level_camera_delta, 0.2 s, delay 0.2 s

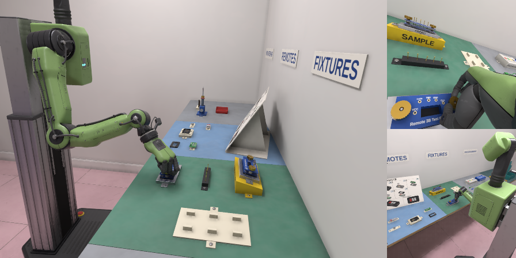R -75 448 829, 9 99 10, 74 0 -67, 9, tips 22 30 107, 18 63 108, 7 45 63, -10 43 56. Base. Camera 475, 1 31 95, 100 -4 0

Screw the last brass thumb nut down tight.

R499501500500500500511t495492501i499507499m500498507r500499505 B500500500
